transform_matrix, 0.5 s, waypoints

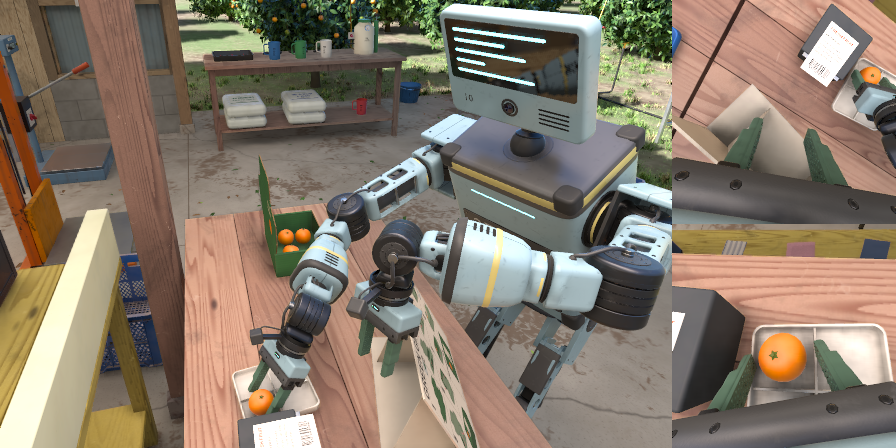R 734 -88 36, 56 -1 -83, -1 -100 1, 69. L 614 119 251, 17 1 -99, 1 -100 -1, 50. Base. Camera 1011 561 835, -51 -71 -48, -82 58 0
right matrix: 0.828 -0.012 0.560 0.734 -0.005 -1.000 -0.014 -0.088 0.560 0.009 -0.828 0.036; gripper: 0.069
left matrix: 0.985 0.006 0.170 0.614 0.004 -1.000 0.014 0.119 0.170 -0.013 -0.985 0.251; gripper: 0.050
base: 0.000 0.000 0.000

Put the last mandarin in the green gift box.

right matrix: 0.828 -0.012 0.561 0.735 -0.006 -1.000 -0.014 -0.088 0.561 0.008 -0.828 0.035; gripper: 0.063
left matrix: 0.985 0.006 0.170 0.614 0.004 -1.000 0.013 0.119 0.170 -0.012 -0.985 0.251
